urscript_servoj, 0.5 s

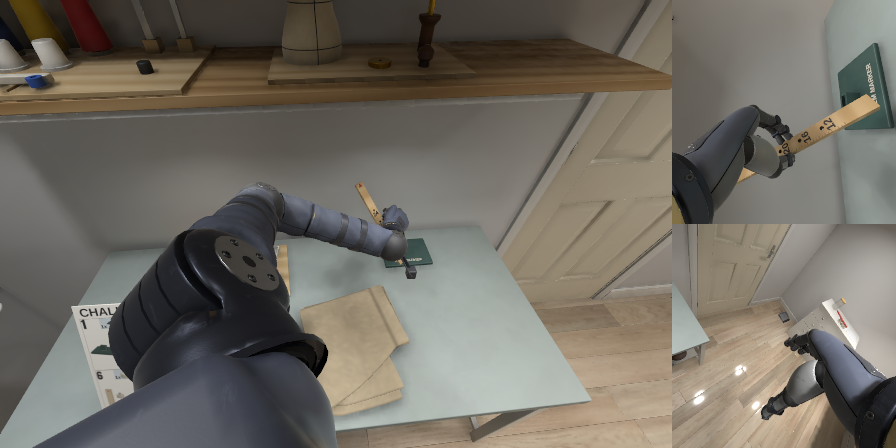R joints 119 66 -75 98 -92 99 -149, 494 -362 1432, 0 0 -100, 100 0 0, 96, tips 15 -12 123, 21 106 124, 4 106 125, -13 107 122, -28 104 102. L joints 38 58 -69 88 -9 -70 57, 553 512 940, 5 75 -66, -97 -11 -19, 18, tips 14 -30 124, 24 -63 125, 7 -63 125, -10 -42 56, -22 -42 51. Torso joints 847. Base. Head 57 45. Camera 94 68 1561, 38 60 -70, 84 -54 0
servoj([2.0850, 1.1531, -1.3040, 1.7092, -1.6040, 1.7230, -2.5951]) # right
rq_move(0) # right
set_thumb([0.015, -0.012, 0.123]) # right
set_index([0.021, 0.106, 0.124]) # right
set_middle([0.004, 0.106, 0.125]) # right
set_ring([-0.013, 0.107, 0.122]) # right
set_little([-0.028, 0.104, 0.102]) # right
servoj([0.6548, 1.0080, -1.2083, 1.5403, -0.1538, -1.2214, 0.9880]) # left
rq_move(208) # left
set_thumb([0.014, -0.030, 0.124]) # left
set_index([0.024, -0.063, 0.125]) # left
set_middle([0.007, -0.063, 0.125]) # left
set_ring([-0.010, -0.042, 0.056]) # left
set_little([-0.022, -0.042, 0.051]) # left
set_torso([0.847])
set_base([0.000, 0.000, 0.0000])
set_head([1.0000, 0.7806])

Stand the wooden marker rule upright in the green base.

servoj([2.0858, 1.1522, -1.3037, 1.7074, -1.6036, 1.7239, -2.5957]) # right
servoj([0.7505, 0.9712, -1.3577, 1.3580, -0.5307, -0.9641, 0.8911]) # left
rq_move(247) # left
set_thumb([0.019, -0.062, 0.110]) # left
set_index([0.021, -0.046, 0.118]) # left
set_middle([0.005, -0.046, 0.117]) # left
set_ring([-0.010, -0.043, 0.056]) # left
set_base([0.000, 0.000, 0.0003])
set_head([0.9981, 0.7808])
